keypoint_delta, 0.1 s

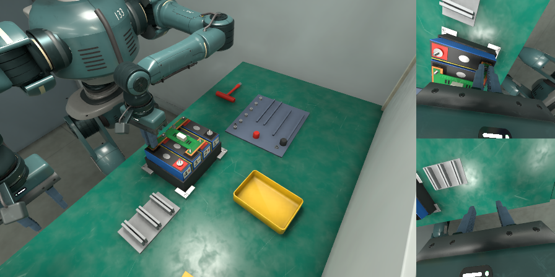R -335 434 210, 0 100 0, -59 0 -81, 46. L -182 498 453, -1 100 0, -86 -1 52, 9. Base. Camera 1425, -3 73 68, 100 4 0

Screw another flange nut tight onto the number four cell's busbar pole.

L500500500492500505509500495
